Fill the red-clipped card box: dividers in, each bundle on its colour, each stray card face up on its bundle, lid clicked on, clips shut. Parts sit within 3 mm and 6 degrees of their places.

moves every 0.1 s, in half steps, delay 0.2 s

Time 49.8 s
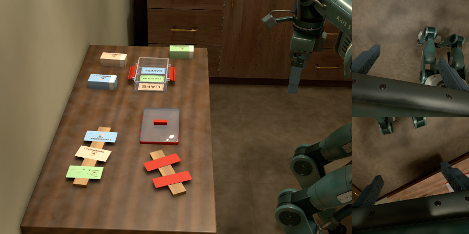C537 R588635556500600499464499407110e612595626 L574645482500600500535500594110e616609422

hold
B501501501
B505505503
B510510506
B516515510
B520520513
B525525516
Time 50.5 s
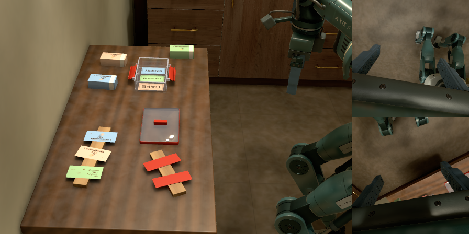C537 R586635554499600499465499406110e609595625 L572644480500600500534500594110e614609421

B529529518
B532532520
B534534522
B536537524
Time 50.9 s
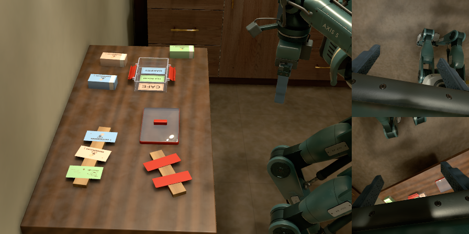C537 R573635545499600499469499405110e593595617 L562645470500600500530500595110e607609413

B538538525
B539540525
B539539525
B538539524
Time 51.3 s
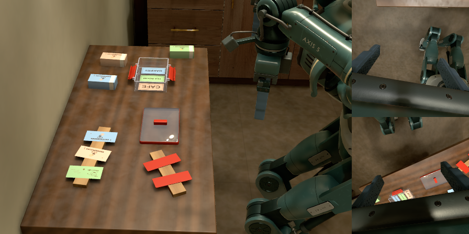C537 R554635530500600499476499403110e568595603 L548645455500600500523500597110e596609401

B537538524
B535536523
B533533522
B530530519
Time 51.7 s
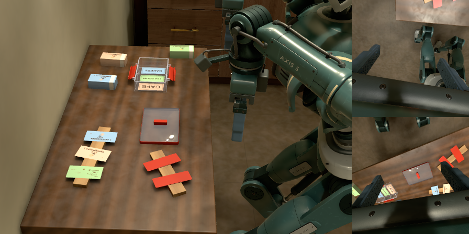C537 R534635512500600499483499401110e544595586 L534645437500600500516500599110e586609387

B526526516
B522522514
B517517511
B513512508
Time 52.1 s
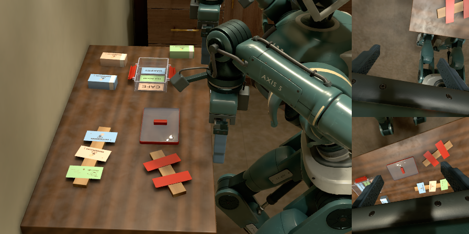C537 R519636497500600499489499401110e525595571 L523645422500600500511500599110e579609375

B508507505
hold
hold
hold
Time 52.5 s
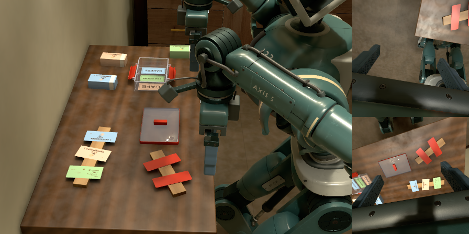C537 R513636490500600499491499400110e516595565 L519645415500600500508500600110e575609369

hold
hold
R498514495497516499500
R494532487495536498500
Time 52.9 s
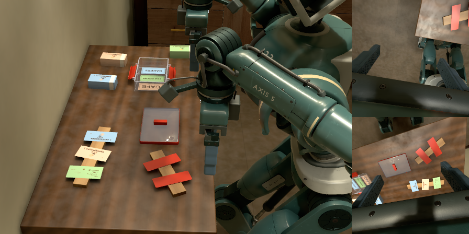C537 R513635490500600499491499400110e517595565 L519645415500600500508500600110e576609370

R489548481493564494500
R486556478492586491500
R488558477491596489500e502498505
R489556479490602487500
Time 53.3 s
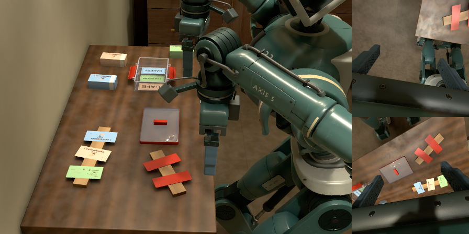C537 R512641488501600496467497406110e516596565 L519645415500600500508500600110e575609369

R489550481491604484500
R489548481492602482500
R489546481493602479500e504494500
R492546482494604476500e506492499
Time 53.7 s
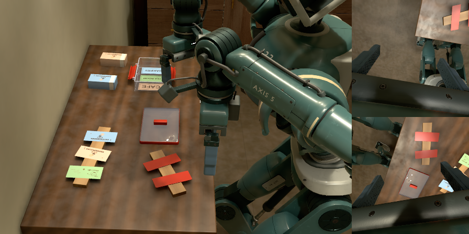C537 R509653483505599487413498451110e516596565 L519645415500600500508500600110e575609369

R491544484495602474500e505492498
R490542482496602471500
R490542482497600469500
R490542482498600466500
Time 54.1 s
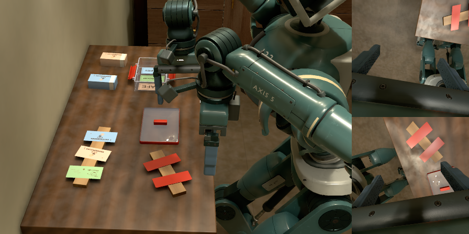C537 R507663479508597477404514523110e517595565 L519645415500600500508500600110e575609369

R491542484497600464500
R490542482498598461500
R490544482501596458500
R488546481502596455500e499500472
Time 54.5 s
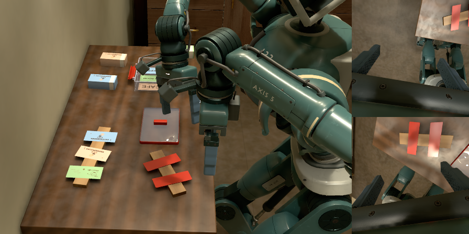C537 R505672476512594467448534579110e517594563 L519645415500600500508500600110e575609369

R488546483504594455500e496502471
R488548481503594453500
R489550479504592450500
R487556480505588447500
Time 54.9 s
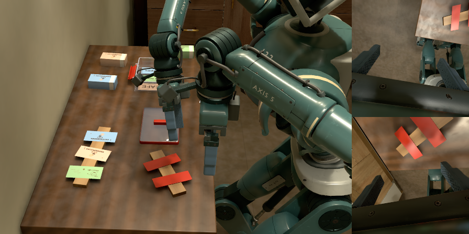C537 R503682472515589458522538590110e516595557 L519645415500600500508500600110e575609369

R486554478505580452500
R489552479506568458500
R490544482503550468500
R493532488501532478500
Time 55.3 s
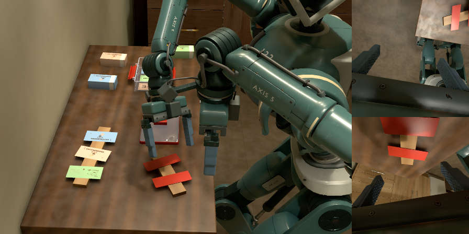C537 R500693468518584450581517557110e512600552 L519645415500600500508500600110e575609369

R496518495501516488500
R499506498
hold
hold
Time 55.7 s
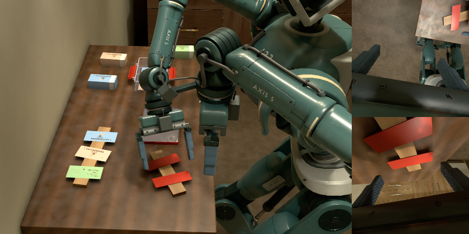C537 R499700465519582446594500533110e509606549 L519645415500600500508500600110e575609369

R504516498
R505534498498498501500
R505542498498496501500
R502538499
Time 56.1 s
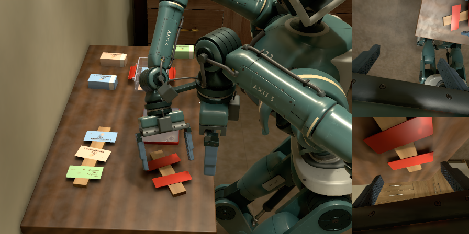C537 R499701465519582446594500533110e509606548 L519645415500600500508500600110e575609369

R500530500
R500520500
R500510500
hold
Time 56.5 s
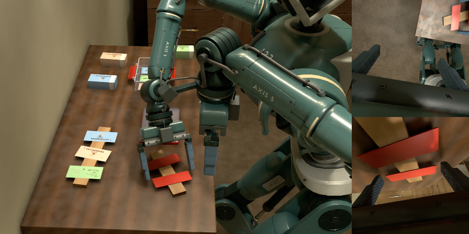C537 R499709464520582446594500535110e506612547 L519645415500600500508500600110e575609369

hold
hold
R500500500500500500486
hold
hold
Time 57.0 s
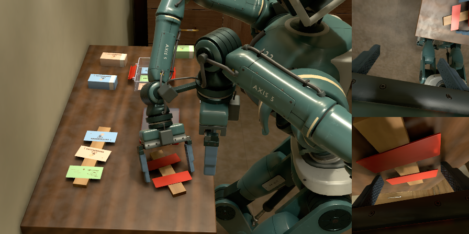C537 R499710464520582446594501535110e506613547 L519645415500600500508500600110e575609369

hold
hold
hold
R498478510498498501500
R496454521498494505500
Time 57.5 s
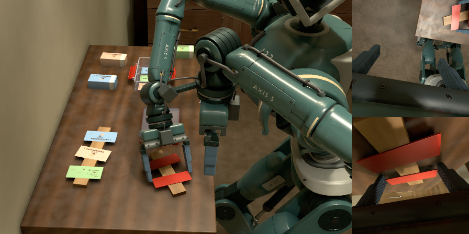C537 R499710464520582446594501535098e506613547 L519645415500600500508500600110e575609369

R493424538492482517500
R493410553483466527500
R488412573479454537500
R487432589478448545500
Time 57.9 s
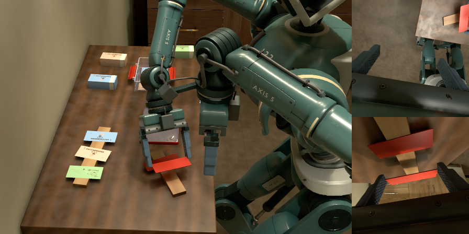C537 R498699470518581444590510543098e508607553 L519645415500600500508500600110e575609369

R485458600478444549500
R484482608477442552500
R482496608477440556500
R481498607476438561500
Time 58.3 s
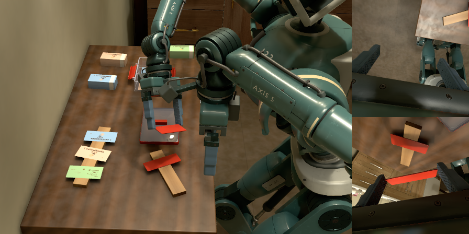C537 R495686490513578438559544568098e515604579 L519645415500600500508500600110e575609369

R480500605478438564500
R480500605477440567500
R480500603480442568500
R479500605481444572500
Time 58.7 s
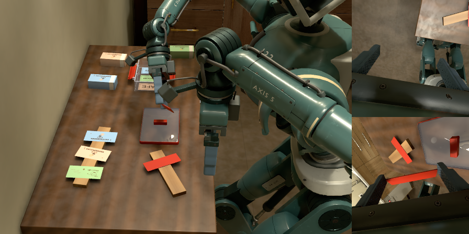C537 R492686513508572432501569573098e525618606 L519645415500600500508500600110e575609369

R479500605484444573500
R479500607486446572500e572544545
R477500608486448572500e565536535
R478500610487452571500e557528525
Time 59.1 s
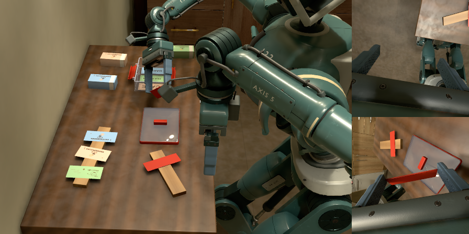C537 R488686535502567426440561553098e542633622 L519645415500600500508500600110e575609369

R477502613488456568500
R477502613491458565500
R477508608494464557500
R479516597495472548500
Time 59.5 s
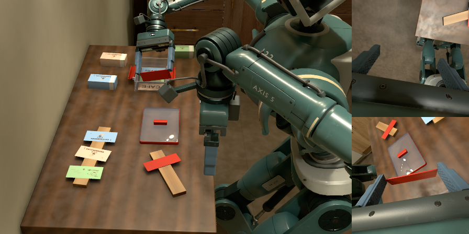C537 R484686559497560420406524522098e555639628 L519645415500600500508500600110e575609369

R485524570497480532500
R492528543498488521500
R496518517
hold
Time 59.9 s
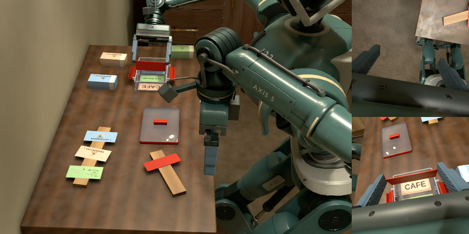C537 R481690577494557418400496504098e558642629 L519645415500600500508500600110e575609369

hold
R501502508503500501500
R503504516505500502500
R504502514
hold
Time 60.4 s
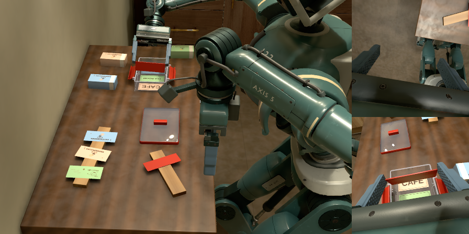C537 R481692579494557418400493503098e558643629 L519645415500600500508500600110e575609369

R500500500
hold
hold
R501504502499502498500
R501508502
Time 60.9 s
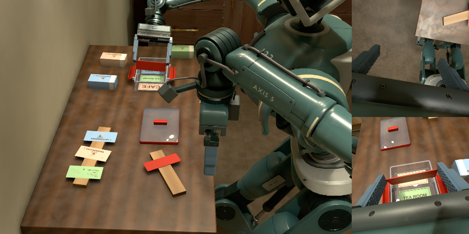C537 R481692581493558419400492503098e559643629 L519645415500600500508500600110e575609369

R501510502
R500508500
R500508500
R500508500
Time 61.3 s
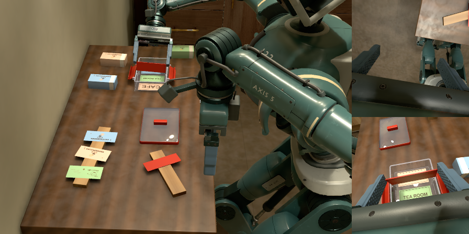C537 R482694581493558419400493504098e559643629 L519645415500600500508500600110e575609369

R502506499
R503504501
R504502500499500498500
R503502501498500496500
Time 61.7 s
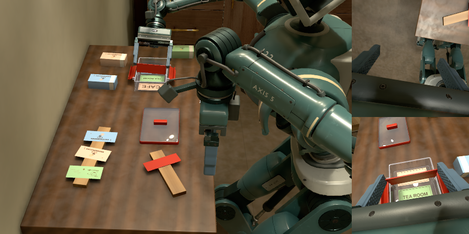C537 R482695581493558419400493504098e558644629 L519645415500600500508500600110e575609369

R500504500499500494500
R498508501500500491500
R497510499500500491500
R497510499
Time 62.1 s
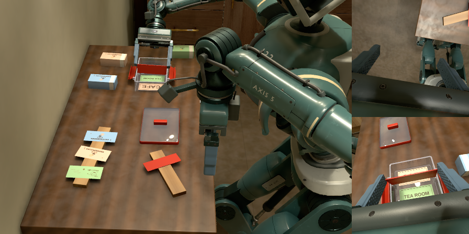C537 R482696581495558418400496504098e558644629 L519645415500600500508500600110e575609369

R498510501
R498510501
R500510500
R500510500
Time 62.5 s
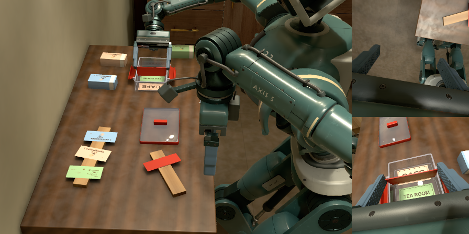C537 R482698581497558418400500504098e556645628 L519645415500600500508500600110e575609369

R500510500e493498499
R500510500e493494499
R500506500e497498499
hold
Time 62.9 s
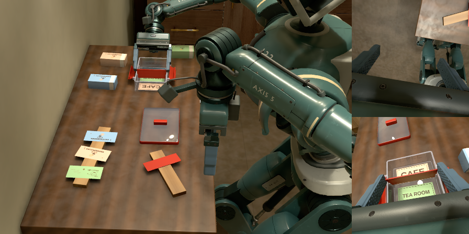C537 R482700581497558418400500503098e555645628 L519645415500600500508500600110e575609369

hold
hold
R500500500499500498509
hold
hold
